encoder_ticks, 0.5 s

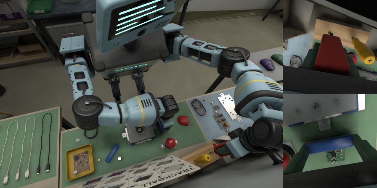R joints 133 -1 -102 91 -80 78 0, 439 87 26, 1 0 -100, -100 0 -1, 91. L joints 144 25 -101 55 107 -99 36, 651 243 196, -1 -1 -100, 12 -99 1, 42. Torso joints 308. Base. Camera 639 -105 727, -50 17 -85, 29 96 3
3565,2031,890,3080,1132,2937,2052,91,3689,2335,898,2673,3270,918,2460,42,308,0,0,2048

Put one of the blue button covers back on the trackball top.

3618,2109,937,3144,1178,2987,2040,79,3667,2352,880,2713,3270,961,2476,29,309,0,0,2048
